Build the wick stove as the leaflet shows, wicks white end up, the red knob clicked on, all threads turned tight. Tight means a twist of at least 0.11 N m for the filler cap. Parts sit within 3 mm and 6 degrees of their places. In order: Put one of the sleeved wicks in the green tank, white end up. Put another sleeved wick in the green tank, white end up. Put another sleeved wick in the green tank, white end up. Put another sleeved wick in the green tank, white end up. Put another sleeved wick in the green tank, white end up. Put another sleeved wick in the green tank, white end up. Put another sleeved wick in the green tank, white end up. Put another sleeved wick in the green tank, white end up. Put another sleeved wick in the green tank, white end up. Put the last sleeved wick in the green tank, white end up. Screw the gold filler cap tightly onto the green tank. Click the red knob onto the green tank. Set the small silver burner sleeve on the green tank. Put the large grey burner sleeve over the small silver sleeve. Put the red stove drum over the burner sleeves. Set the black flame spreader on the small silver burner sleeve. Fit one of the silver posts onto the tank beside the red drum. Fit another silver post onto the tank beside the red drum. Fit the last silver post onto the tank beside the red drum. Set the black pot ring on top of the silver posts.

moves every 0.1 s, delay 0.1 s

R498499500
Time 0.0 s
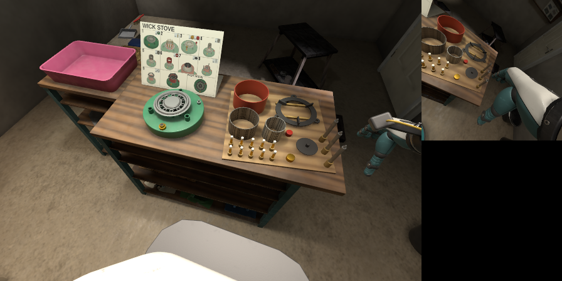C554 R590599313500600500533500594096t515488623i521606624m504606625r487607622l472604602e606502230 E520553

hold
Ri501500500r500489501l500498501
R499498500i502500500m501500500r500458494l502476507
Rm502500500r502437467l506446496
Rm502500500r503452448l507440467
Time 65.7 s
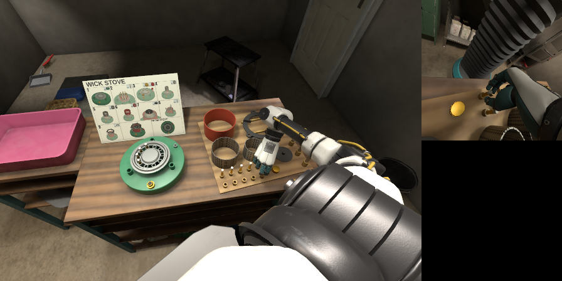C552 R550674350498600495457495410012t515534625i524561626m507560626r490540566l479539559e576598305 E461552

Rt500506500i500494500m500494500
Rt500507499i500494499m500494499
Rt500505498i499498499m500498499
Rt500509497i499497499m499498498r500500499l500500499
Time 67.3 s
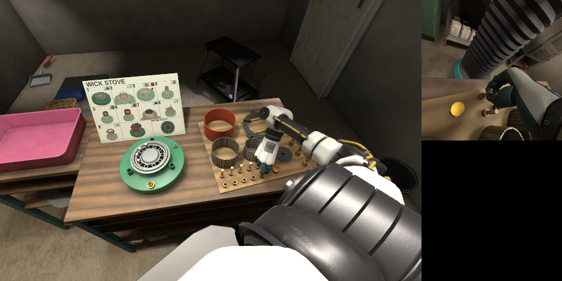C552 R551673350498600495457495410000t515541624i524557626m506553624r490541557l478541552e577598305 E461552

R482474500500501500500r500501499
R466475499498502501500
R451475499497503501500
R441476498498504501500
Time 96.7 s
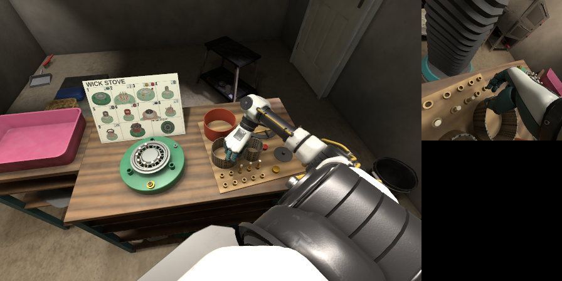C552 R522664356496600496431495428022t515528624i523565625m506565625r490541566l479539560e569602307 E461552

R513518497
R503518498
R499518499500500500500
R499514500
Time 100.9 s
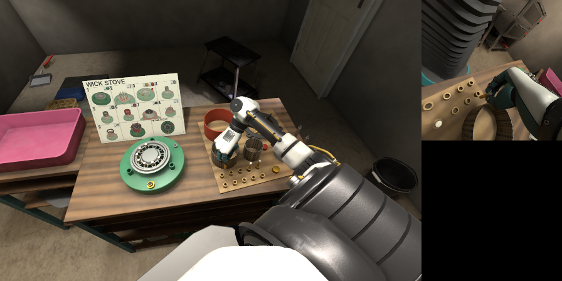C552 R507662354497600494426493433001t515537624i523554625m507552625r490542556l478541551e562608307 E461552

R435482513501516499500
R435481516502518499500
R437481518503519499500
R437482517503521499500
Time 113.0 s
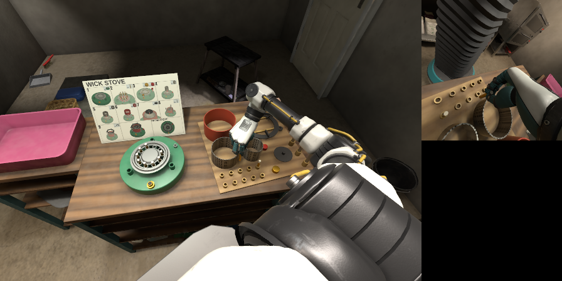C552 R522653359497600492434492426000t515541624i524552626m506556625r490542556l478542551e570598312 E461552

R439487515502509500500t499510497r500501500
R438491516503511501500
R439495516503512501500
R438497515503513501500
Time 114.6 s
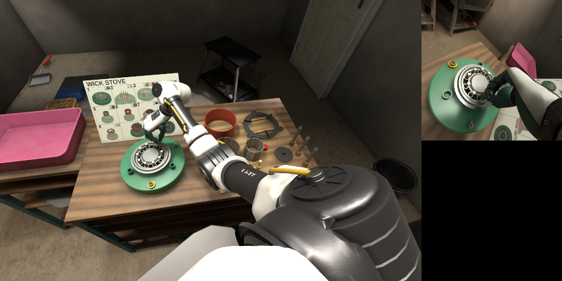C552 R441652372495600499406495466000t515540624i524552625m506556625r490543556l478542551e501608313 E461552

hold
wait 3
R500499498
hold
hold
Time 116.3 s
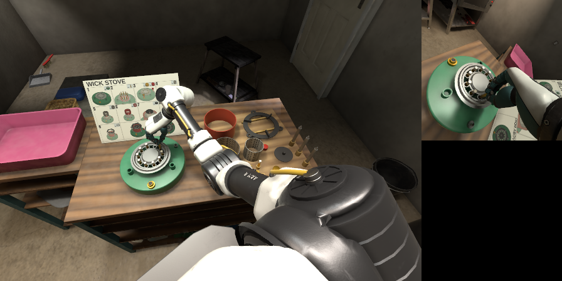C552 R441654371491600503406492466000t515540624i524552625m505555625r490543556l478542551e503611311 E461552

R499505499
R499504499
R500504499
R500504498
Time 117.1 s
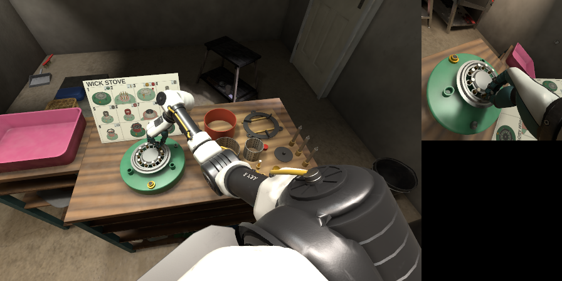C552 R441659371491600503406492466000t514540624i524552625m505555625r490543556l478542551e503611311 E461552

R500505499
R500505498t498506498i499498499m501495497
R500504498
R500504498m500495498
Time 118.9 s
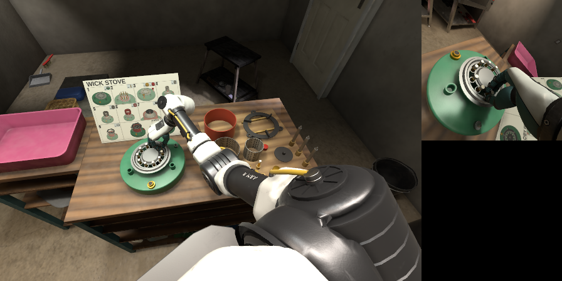C552 R441664371491600503406492466005t514538624i524556625m506559625r490543556l478542551e502610311 E461552

Rt501492500i500506500m500503500l500499504
Rt501492501i499501500r500499506l501498504
R501494499t501492501i500500501m500498500l500499504
R501486499t501495501i500502500m501500500r500499505l501499504
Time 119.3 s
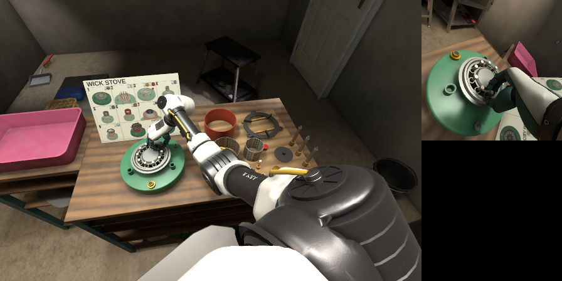C552 R441664371491600503406492466015t515534623i524563625m506564625r490541562l479539556e502610311 E461552

R504479499t500495501r500500502
R510476498500498500500t500499500m500501500r500500502
R524481497499495500500m500501500
R541488497498492500500m500501500
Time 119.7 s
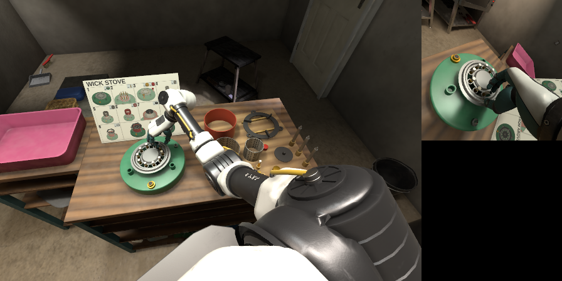C552 R444657371491600503407492465021t516528624i524565625m506564625r490540566l479539559e504611311 E461552

R556496497498490499500
R563500497499489499500
R565503495499489499500
R565505494500489499500
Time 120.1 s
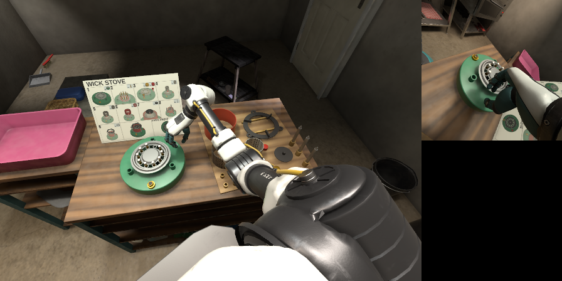C552 R465656370491600500412493453022t516528624i524565625m507565625r490540566l479539559e519613313 E461552

R564505493499489499500
R564506492499489499500
R564505491499490498500
R565505490499490498500
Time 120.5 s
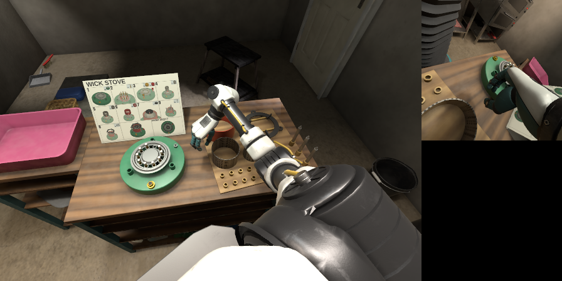C552 R493659368493600499421494439022t516528624i524565625m507565625r490540566l479539559e544611313 E461552

R564504490499490499500
R564504489499491499500
R564503489499492499500
R565502489499492499500
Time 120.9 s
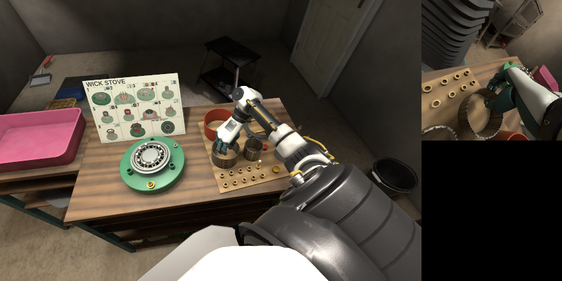C552 R514661364495600497428494431022t516528624i524565625m507565625r490540566l479539559e558606312 E461552

R564503490499493499500
R562504491500494499500
R554508493500496499500
R541512495
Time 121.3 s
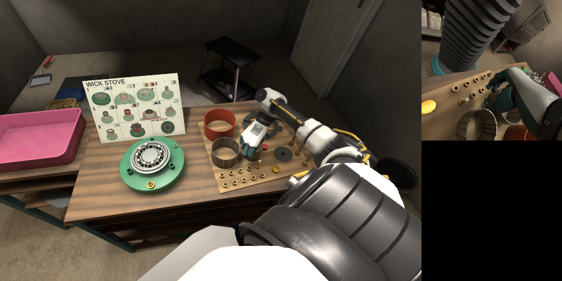C552 R539663361496600496434494425022t516528624i524565625m507565625r490540566l479539559e573596311 E461552

R523516497500499499500
R509518498
R501518499
R499517499
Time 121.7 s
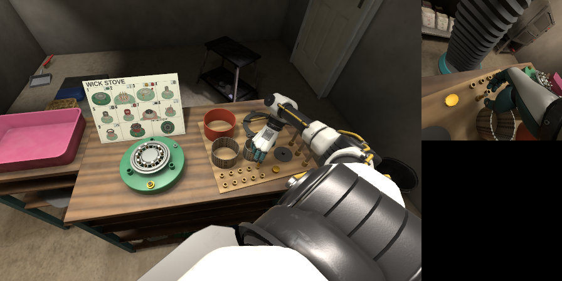C552 R548670360496600496435495424022t516528624i524565625m507565625r490540566l479539559e573596310 E461552

R499513499
hold
hold
R499498499
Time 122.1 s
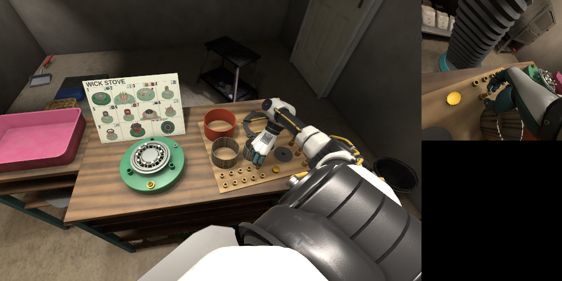C552 R548674360497600496435495424022t516528624i524565625m507565625r490540566l479539559e570599310 E461552

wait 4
R499498500
hold
hold
hold
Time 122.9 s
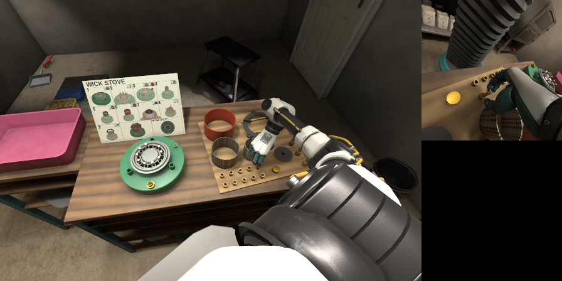C552 R548674361497600496435495424022t516528624i524565625m507565625r490540566l479539559e570599310 E461552

R499498499t499504501i500497501m500495500
hold
Rt500505500i500496500m500495500
Rt500506500i500494500m500495500
Rt500506500i500494500m500495500
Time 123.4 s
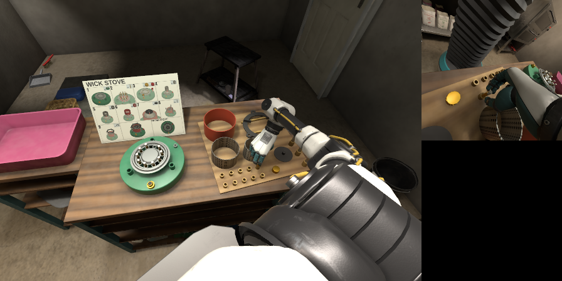C552 R548674361497600496435495424013t515533625i524561626m507560625r490540566l479539559e570599310 E461552

R499498499t500505500i500494500m500495500
Rt500506500i500494500m500495500
Rt500502499i500497499m500499499
Rt501507497i499497498m499498498r500500499
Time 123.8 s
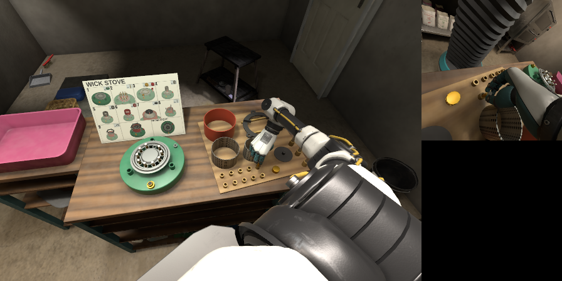C552 R548674361497600496435495424002t515537625i524555626m507554626r490540566l479539559e570599310 E461552

Rt501511495i498496497m499496497r500500497l500500498
Rt502513496i498494498l501500497
Rt501510497i498493498r500500497
Ri498492497r500500497l501501497
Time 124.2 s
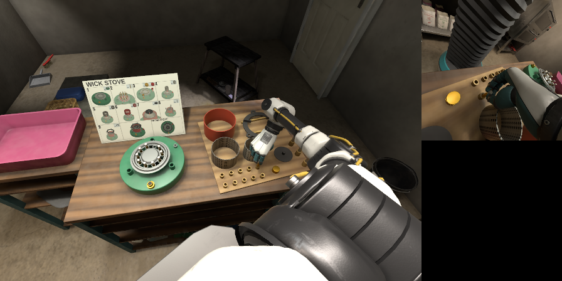C552 R548674361497600496435495424000t515540624i524556626m506553624r490540564l479539557e570599310 E461552

Rr500500497
Rt502509497r500500497l500500498
Rr500500497l500500498
hold
R499493499r500501497l500501498
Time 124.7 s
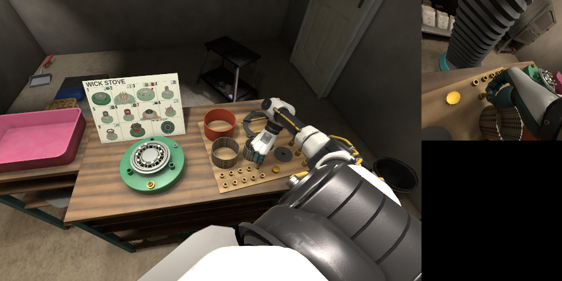C552 R548674361497600496435495424000t514540624i524556625m506553624r490540560l479539554e570599310 E461552

R499484499
R493477497500501500500
R482476493498504500500
R466481488496507500500r499501499l500501499
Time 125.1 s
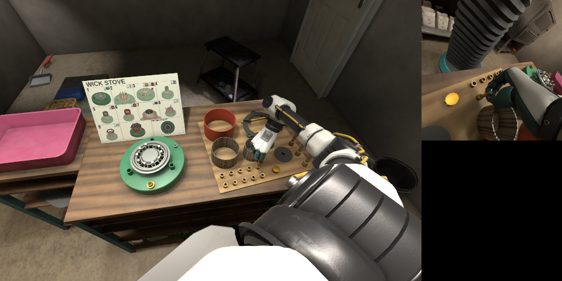C552 R547670361497600496435495424000t515540624i524556625m506553624r490541557l479540552e573596310 E461552

R450487485495511499500
R438492485495514499500
R432494487496516499500
R432494492497517499500
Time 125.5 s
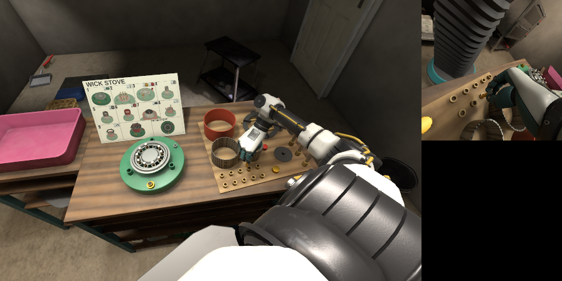C552 R527664355497599490424492436000t515540624i524556625m506553624r490542556l478541551e573599307 E461552

R432493497499519499500
R433491504501520500500
R433489510503522500500
R435487516504523500500
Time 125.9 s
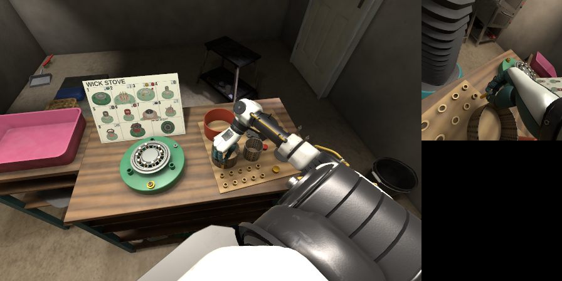C552 R504662354496599490412492454000t515540624i524556625m506553624r490542556l478541551e565607305 E461552

R437485521504525500500
R439483525505527501500
R441483527505528501500
R442482528505529501500
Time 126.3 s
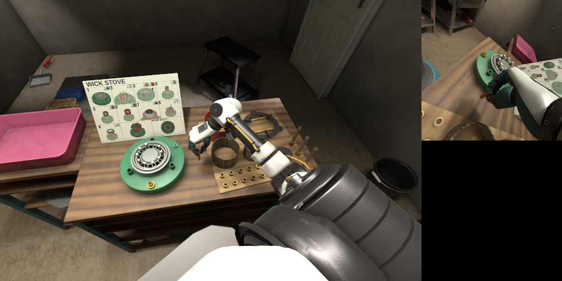C552 R480657362494600496402493484000t515540624i524556625m506553624r490542556l478541551e547617303 E461552

R443481528504531500500
R444482526504531500500i498491497m500498500r500501499l500501500
R446484520503531500500
R448489513501530500500
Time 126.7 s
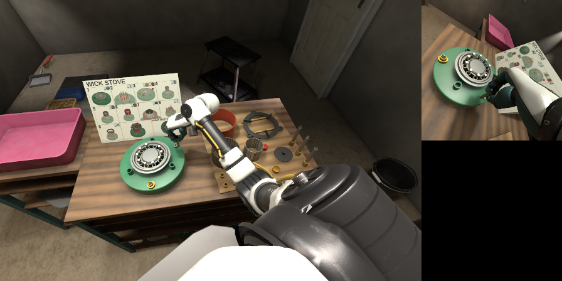C552 R458651373493600503403492523000t515540624i524556625m506553624r490542556l478541551e523621301 E461552

R448495504500529499500
R455503497499524498500
R465510491499518498500
R479512492499511499500
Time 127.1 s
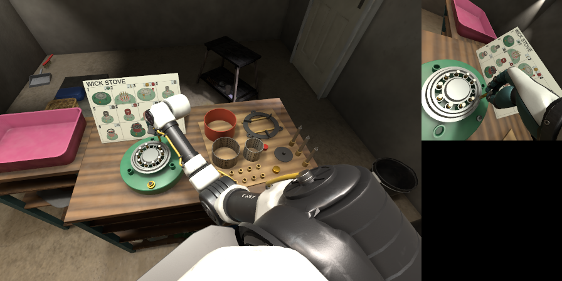C552 R439649377495600505418493557000t514540624i524555626m506553625r490543556l478542551e500619295 E461552

R490507494t502507498i498492497
Rt502505498i498493497m500499499
hold
Rt502506498
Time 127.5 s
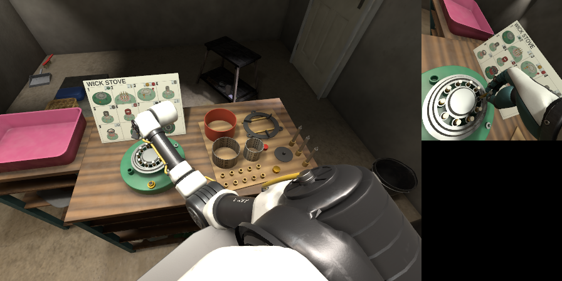C552 R434652375496600504424494565000t514539624i524555625m506553625r490543556l478542551e494619291 E461552

R500499498t502507498m501500500
hold
hold
hold
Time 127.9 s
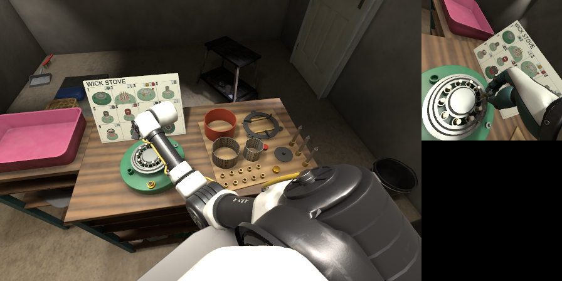C552 R434652375496600504424494565000t514539624i524555625m507553625r490543556l478542551e494619291 E461552

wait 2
R501499499
hold
R501499499
Rt502508498
hold
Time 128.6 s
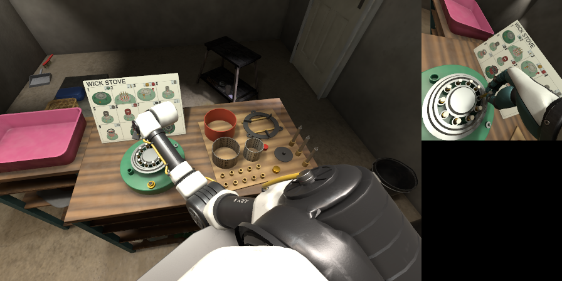C552 R434652375496600504424494565000t514539624i524555625m507554625r490543556l478542551e494619291 E461552

Rm500499500
R500499498501500499500t502508497i498492497
R500501497503500499500m500498499
R500503496504500499500
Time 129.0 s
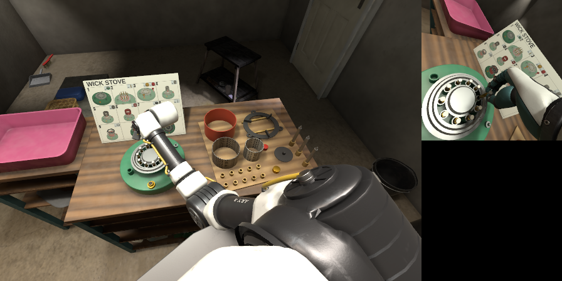C552 R434652375496600505424494565000t514540624i524555625m506554625r490543556l478542551e494619291 E461552

R500504497
R500504498
R500505499
R500505499t502509497
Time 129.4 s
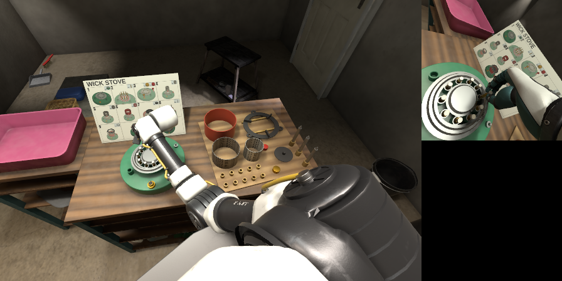C552 R434655375497600508424493564000t515539624i524555625m506553625r490543556l478542551e495620289 E461552

R500504499
R500504498t503510497i498491497
R500504498
R500504499
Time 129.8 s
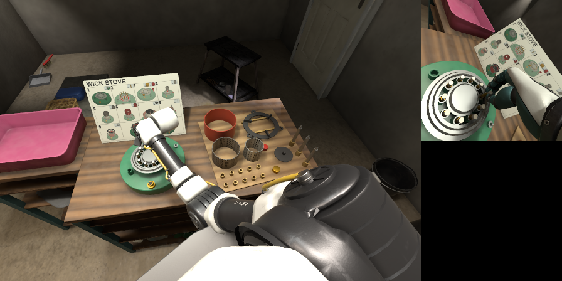C552 R434657375497600508424493564000t515540624i524555626m507553625r490543556l478542551e495620289 E461552

R500504499
R500504499
R500504499
R500504499
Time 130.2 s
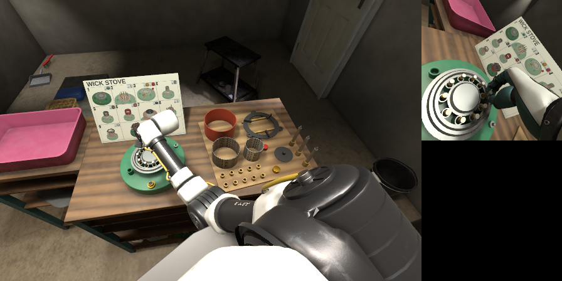C552 R434659375497600508424493564000t515540624i524555626m507553625r490543556l478542551e495620289 E461552

R500504499
R500504499
R500504499
R500504499
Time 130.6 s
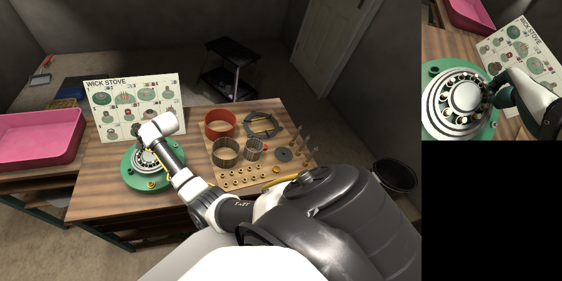C552 R434661375497600508424493564000t515540624i524555626m507554625r490543556l478542551e495620289 E461552

R500504498t502506498i498493497m500499500
R500503499
hold
hold
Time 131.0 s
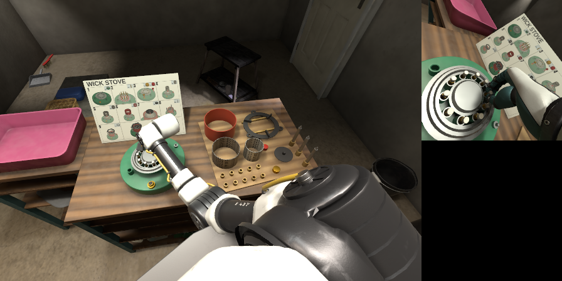C552 R434663375497600508424492564000t515539624i524555625m506553625r490543556l478542551e496620289 E461552

R500500498t502508498
Rt502509497
Rt502507498i499494498
Rt501502499i500498499
Rt500498500i500501500m500501500
Rt500496500i500503500m500503500
Rt500495500i500505500m500506500
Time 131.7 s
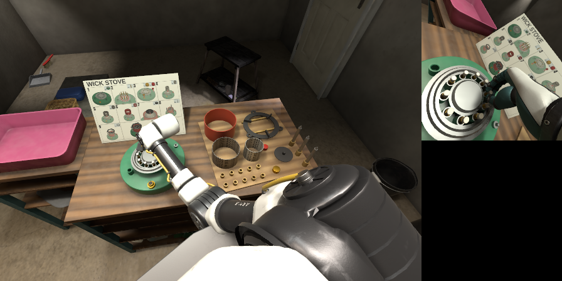C552 R434663375497600508424493564002t515538624i524557625m506554625r490543556l478542551e496620289 E461552

Rt500493500i500507499m500510500r500499504l501498503
Ri499505500m500507500l500499503
Rt500493501r500498506l501498505
R500497499r500499503l500499503
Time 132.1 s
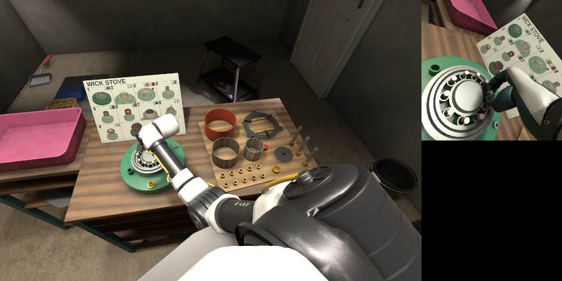C552 R434664375497600508424493564014t516534623i524563625m506563625r490541559l478541553e496620288 E461552

R501490499t499493501i500499500r500500502
R501482499r500500502l500500502
R501477499
R500478498t498496501r500500502
